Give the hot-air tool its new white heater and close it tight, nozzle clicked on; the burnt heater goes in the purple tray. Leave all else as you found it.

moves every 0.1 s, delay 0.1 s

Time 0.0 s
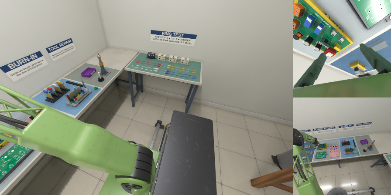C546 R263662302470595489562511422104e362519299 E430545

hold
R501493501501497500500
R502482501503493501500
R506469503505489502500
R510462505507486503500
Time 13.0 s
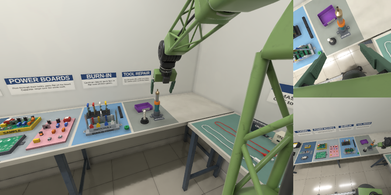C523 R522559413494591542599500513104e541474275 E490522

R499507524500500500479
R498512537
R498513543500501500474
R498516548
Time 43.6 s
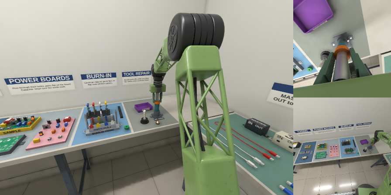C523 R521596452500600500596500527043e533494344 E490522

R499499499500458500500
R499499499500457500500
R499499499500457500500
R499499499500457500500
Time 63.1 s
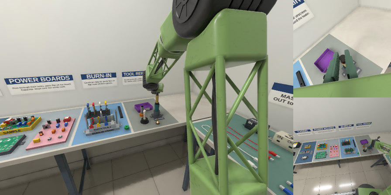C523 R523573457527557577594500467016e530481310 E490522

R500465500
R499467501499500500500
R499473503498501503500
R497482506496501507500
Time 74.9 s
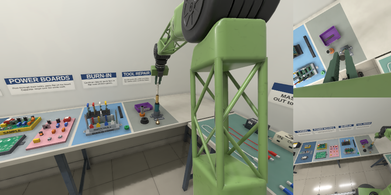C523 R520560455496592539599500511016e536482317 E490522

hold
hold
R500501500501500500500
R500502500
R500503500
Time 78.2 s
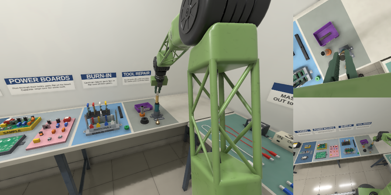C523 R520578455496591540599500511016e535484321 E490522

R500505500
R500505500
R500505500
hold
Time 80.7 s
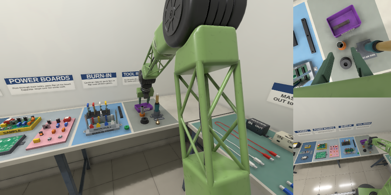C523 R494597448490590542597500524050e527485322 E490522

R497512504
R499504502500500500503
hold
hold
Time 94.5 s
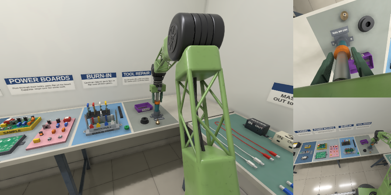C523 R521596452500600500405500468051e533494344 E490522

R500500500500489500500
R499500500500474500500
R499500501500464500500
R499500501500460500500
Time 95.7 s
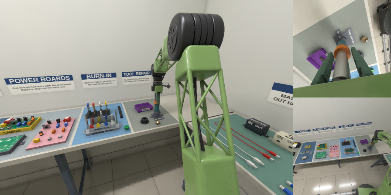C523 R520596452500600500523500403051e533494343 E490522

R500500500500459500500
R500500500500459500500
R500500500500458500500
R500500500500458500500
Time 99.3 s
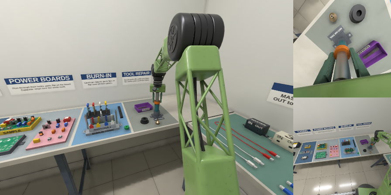C523 R521596452500600500401500510043e533494344 E490522

R499499500500511500500
R499499500500528500500
R499499500500539500500
R499500500500542500500
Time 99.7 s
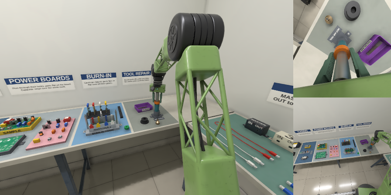C523 R521596452500600500406500535043e533494344 E490522

R499500500500542500500
R499500500500542500500
R499500500500543500500
R499500500500543500500
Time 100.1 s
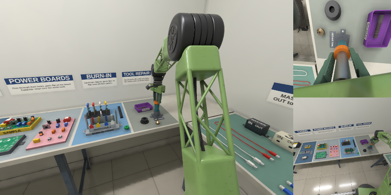C523 R521596452500600500444500583043e533494344 E490522

R499500500500543500500
R499500500500543500500
R499500500500542500500
R499500500500542500500
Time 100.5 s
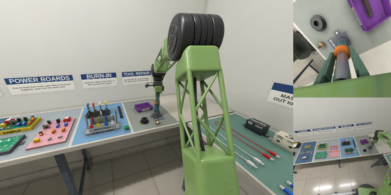C523 R521596452500600500503500600043e533494344 E490522

R499500500500543500500
R499500500500543500500
R499500500500543500500
R499500500500542500500
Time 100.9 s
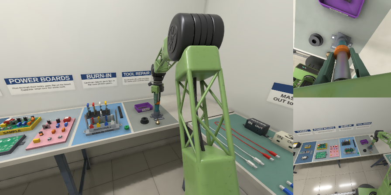C523 R521596452500600500560500580043e533494344 E490522

R499500500500542500500
R499500500500543500500
R499500500500543500500
R499500500500543500500
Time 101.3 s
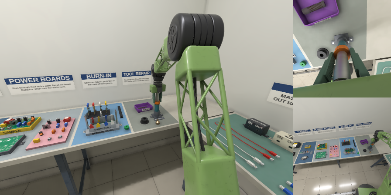C523 R521596452500600500595500530043e533494344 E490522

R499500500500543500500
R499500500500542500500
R499500500500542500500
R499500500500543500500
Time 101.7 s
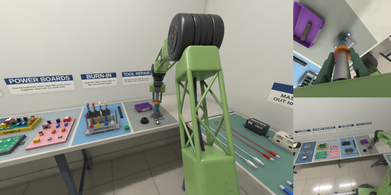C523 R521596452500600500595500470043e533494344 E490522

R499500500500543500500
R499500500500543500500
R499500500500542500500
R499500500500542500500
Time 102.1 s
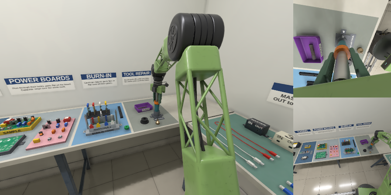C523 R521596452500600500560500420043e533494344 E490522

R499500500500543500500
R499500500500543500500
R499500500500543500500
R499500500500543500500
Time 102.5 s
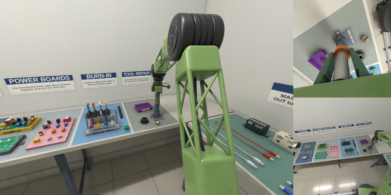C523 R521596452500600500502500400043e533494344 E490522

R499500500500542500500
R499500500500542500500
R499500500500543500500
R499500500500543500500
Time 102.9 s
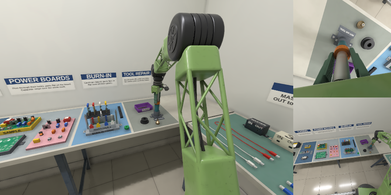C523 R521596452500600501444501417043e533494344 E490522

R499500500500543501500
R499500500500541501500
R499500500500528500500
R499499500500512500500
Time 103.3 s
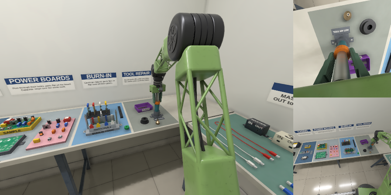C523 R521596452500600501407501463043e533494344 E490522

hold
hold
R500500500
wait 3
R500500500500500500510
R499500500500500500508
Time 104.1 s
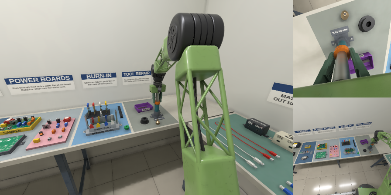C523 R521596452500600501405501467043e533494344 E490522

hold
hold
hold
R500499500500489501500
R500499500500473500500
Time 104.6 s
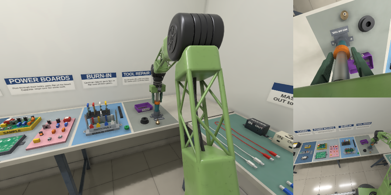C523 R520596452500600501405501467051e533494344 E490522

R500500500500462500500
R499501500500459500500
R500500500500458500500
R500500500500458500500
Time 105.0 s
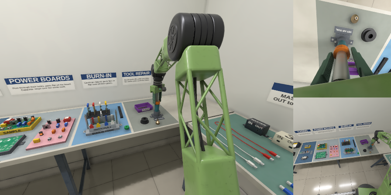C523 R520596452500600501432500427051e533494344 E490522

R500500500500458500500
R500500500500458500500
R500500500500458500500
R500500500500459500500
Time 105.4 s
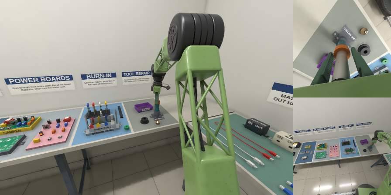C523 R520596452500600501487501401051e533494344 E490522

R500500500500459500500
R500500500500458499500
R500500500500458499500
R500500500500458500500
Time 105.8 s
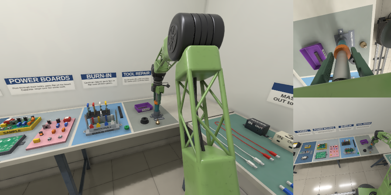C523 R520596452500600500547500412051e533494344 E490522

R500500500500458500500
R500500500500458500500
R500500500500459500500
R501500500500459500500
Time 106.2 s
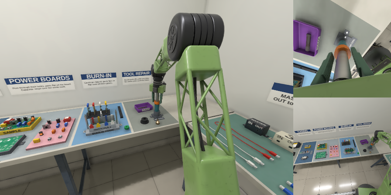C523 R520596452500600501590500456051e533494344 E490522

R500500500500458500500
R500500500500458500500
R500500500500458500500
R500500500500458499500
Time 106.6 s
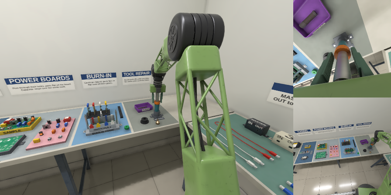C523 R520596452500600501599500516051e533494344 E490522

R500500500500458499500
R500500500500459500500
R500500500500459500500
R500500500500458500500
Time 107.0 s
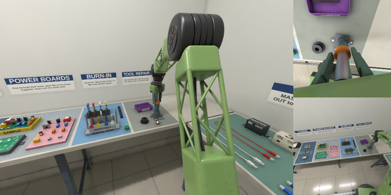C523 R520596452500600500571500570051e533494344 E490522

R500500500500458500500
R500500500500458500500
R500500500500458500500
R500500500500458500500
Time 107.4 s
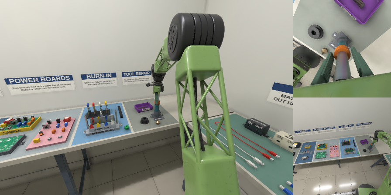C523 R520596452500600500517500598051e533494344 E490522

R500500500500459500500
R500500500500459500500
R500500500500458500500
R500500500500458500500
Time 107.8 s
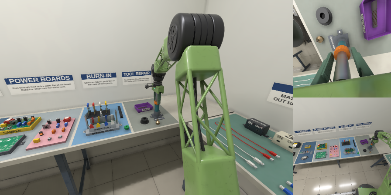C523 R520596452500600500457500590051e533494344 E490522

R500500500500458499500
R500500500500458500500
R500500500500458500500
R500500500500460500500
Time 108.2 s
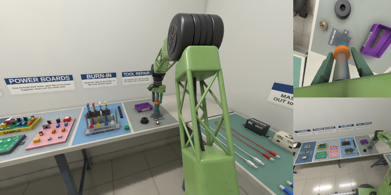C523 R520596452500600500413500548051e533494344 E490522

R499500500500472500500
R500500500
hold
R500500500500500500460
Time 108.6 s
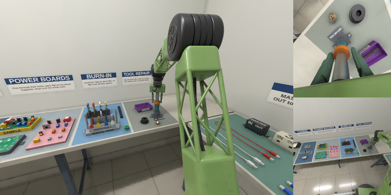C523 R520596452500600500401500510051e533494344 E490522

R500500500500500500460
R500500500500500500460
R499499500500500500460
R499499500500500500490
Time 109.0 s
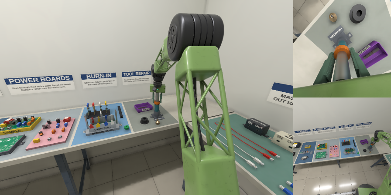C523 R521596452500600500400500510043e533494344 E490522

R499499500501500500490
R499499500500502500490
R499499500500514500500
R499499500500530500500
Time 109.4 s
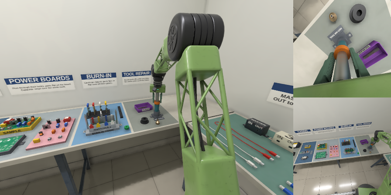C523 R521596452500600500401500511042e533494344 E490522

R499499500500540500500
R499499500500543500500
R499499500500543500500
R499499500500542500500
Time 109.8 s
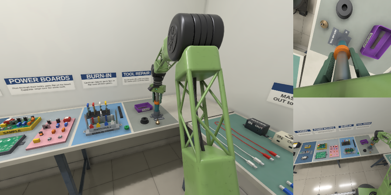C523 R521596452500600500419500558042e533494344 E490522

R499499500500542500500
R499499500500543500500
R499499500500543500500
R499499500500543500500
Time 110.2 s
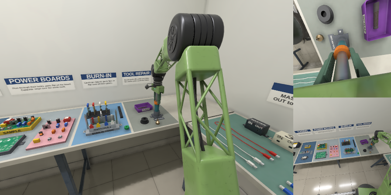C523 R521596452500600500467500594042e533494344 E490522

R499499500500543500500
R499499500500543500500
R499499500500542500500
R499499500500542500500
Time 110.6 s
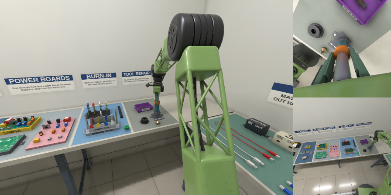C523 R521596452500600500529500596042e533494344 E490522

R499499500500543500500
R499499500500543500500
R499499500500543500500
R499499500500543500500
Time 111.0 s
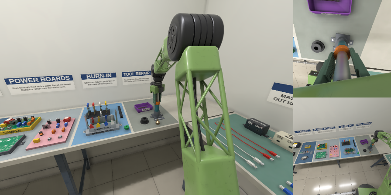C523 R521596452500600500579500562042e533494344 E490522

R499499500500542500500
R499499500500542500500
R499499500500543500500
R499499500500543500500
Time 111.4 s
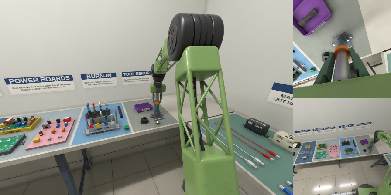C523 R521596452500600500600500505042e533494344 E490522

R499499500500543500500
R499499500500543500500
R499499500500542500500
R499499500500542500500
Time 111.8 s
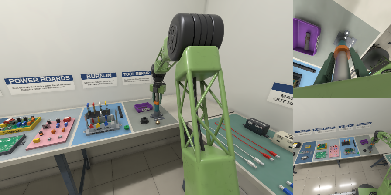C523 R521596452500600500584500446042e533494344 E490522

R499499500500543500500
R499499500500543500500
R499499500500543500500
R499499500500543500500
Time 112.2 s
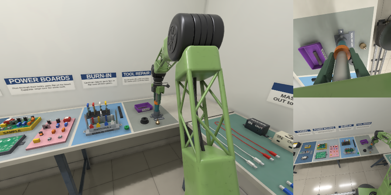C523 R521597452500600500537500407042e533494344 E490522

R499499500500542500500
R499499500500542500500
R499499500500543500500
R499499500500543500500
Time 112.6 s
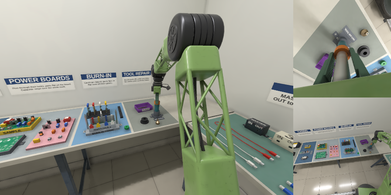C523 R521597452500600500477500403042e533494344 E490522

R499499500500543500500
R499499500500543500500
R499499500500542500500
R499499500500539501500
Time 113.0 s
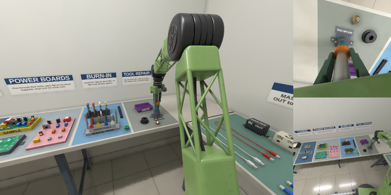C523 R521597452500600500424501435042e533494344 E490522

R499499500500526501500
hold
hold
hold
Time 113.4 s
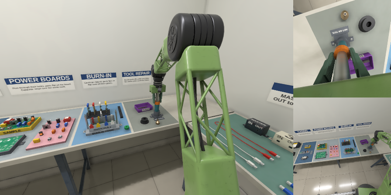C523 R521597452500600500405500467042e533494344 E490522

R499499500500500500510
R499499500500500500508
hold
hold
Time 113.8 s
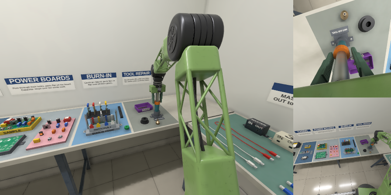C523 R520596452500600500405501467051e533494344 E490522

R500500500500491500500
R500500500500475500500
R500500500500463500500
R500500500500460500500
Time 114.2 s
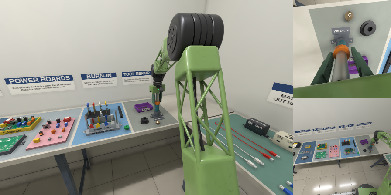C523 R520596452500600500416501446051e533494344 E490522

R500500500500459500500
R500500500500459500500
R500500500500459500500
R500500500500459500500
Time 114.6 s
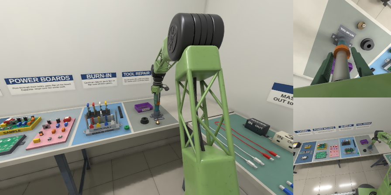C523 R520596452500600501462501408051e533494344 E490522

R500500500500459500500
R500500500500459500500
R500500500500459500500
R500500500500459500500
